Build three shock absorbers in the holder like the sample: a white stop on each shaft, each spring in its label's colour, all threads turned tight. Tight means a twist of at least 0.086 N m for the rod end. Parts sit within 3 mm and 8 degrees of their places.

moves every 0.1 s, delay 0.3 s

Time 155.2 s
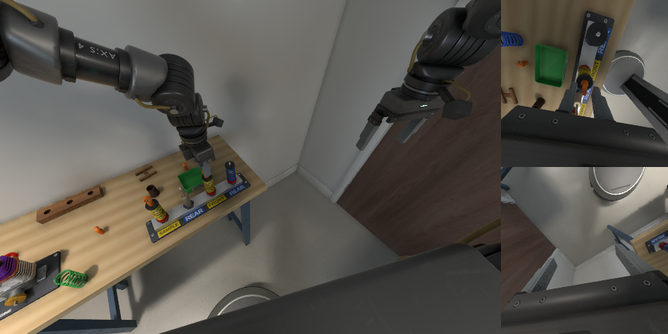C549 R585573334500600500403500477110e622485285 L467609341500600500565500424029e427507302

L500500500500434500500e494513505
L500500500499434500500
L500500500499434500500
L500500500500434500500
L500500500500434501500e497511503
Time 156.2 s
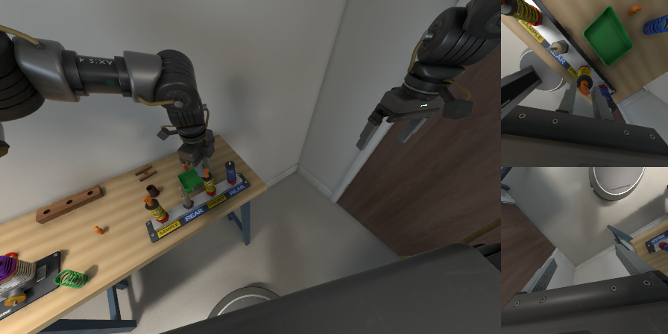C549 R585573334500600500403500477110e623484285 L467609341500600500523500597029e420519306

L500500500500481500500
L500500500500496500500
L500500500500505500500
L500500500500526500500
L500500499500549500500
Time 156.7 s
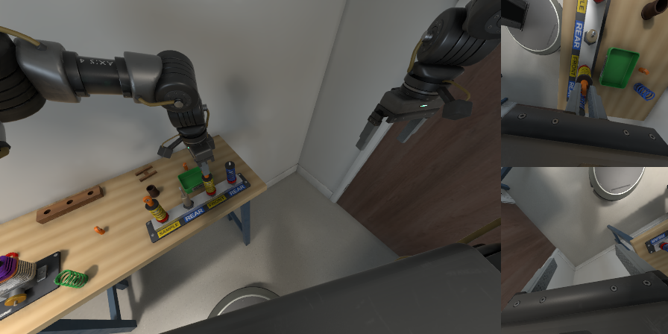C549 R585573334500600500403500477110e623485285 L467609341500600500445500583008e419520307

L500500500500562500500e506486495
L500500500500565500500
L500500500500566500500
L500500499500567500500e508485495
L500500500500566500500
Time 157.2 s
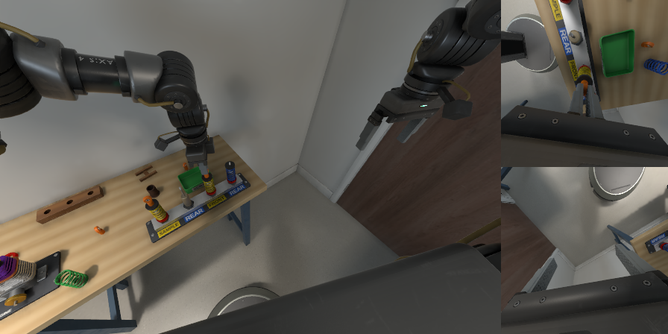C549 R585573334500600500403500477110e623485285 L467609341500600500495500600007e420517306

L500500500500565500500
L500500500500565500500
L500500499500566500500e510486494
L500500499500566500500
L500500499500565500500e505493497
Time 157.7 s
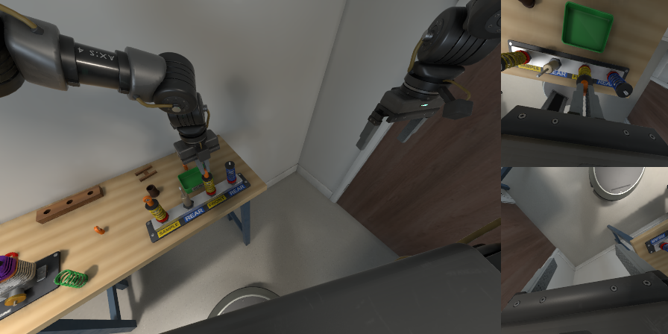C549 R585573334500600500403500477110e622484285 L467609341500600500587500549007e425510304

L500500500500556500500
L499500500500546500500e497502501
L499500500500537500500
L500500500500529500500
L500500500500518500500
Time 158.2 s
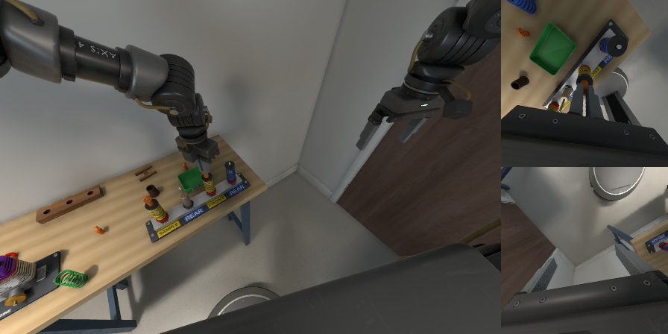C549 R585573334500600500403500477110e622484285 L467609341500600500584500446007e428506302

hold
hold
hold
L500500500500500500522
hold
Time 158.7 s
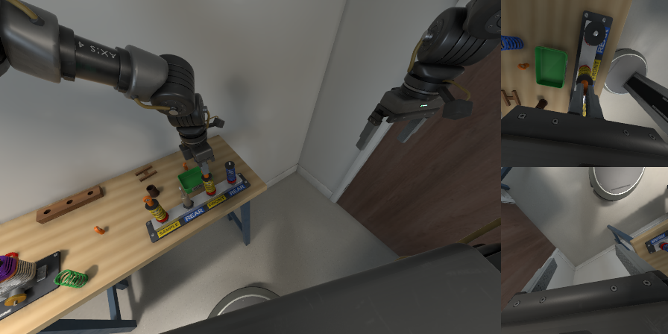C549 R585573334500600500403500477110e622485285 L467609341500600500556501417007e428506302

hold
hold
hold
hold
hold
hold
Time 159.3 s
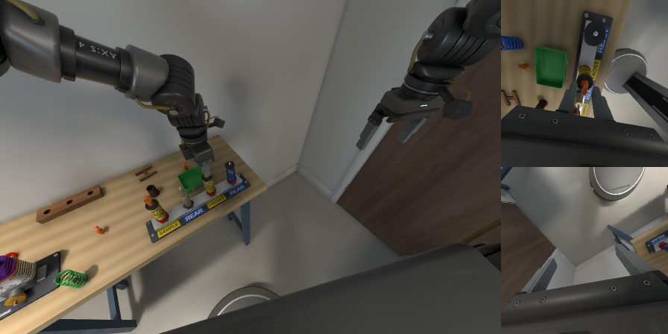C549 R585573334500600500403500477110e622485285 L467609341500600500556500417029e428506302

L500486499499500500500
L499472500
L497465503500498499500
L493471506500494499500
L485487514500488500500
L478506522499483500500
L471524530499477500500e487532517
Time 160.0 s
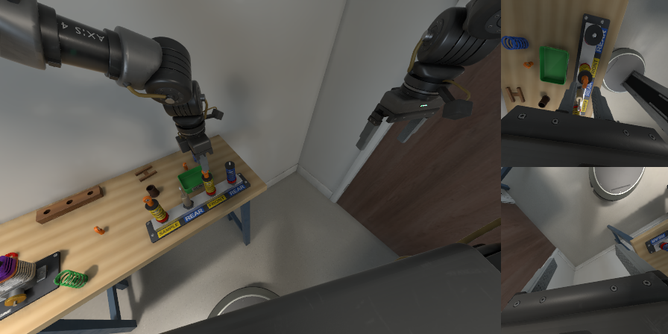C549 R585573334500600500403500477110e622485285 L467601341500600500556500417029e428501299

L466535535500473500500e485543521
L463540537500470500500e486550522
L462541537500470501500e492551520
L463540537501470501500e497553519
L466539535501471501500e504551516
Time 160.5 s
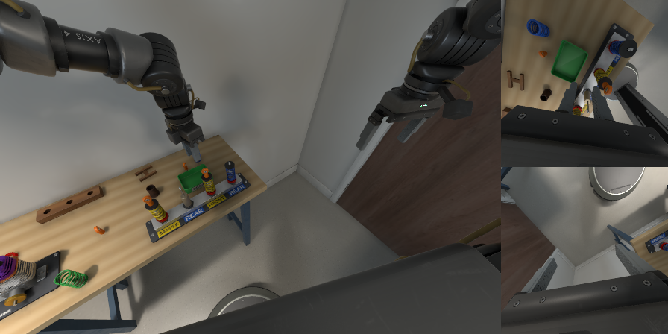C549 R585573334500600500403500477110e622484285 L454606354501600499582499442029e422514305

L469536532501474501500e510548513
L474532527501479501500e516546511
L482526519501485500500
L489521511501490500500
L495513506
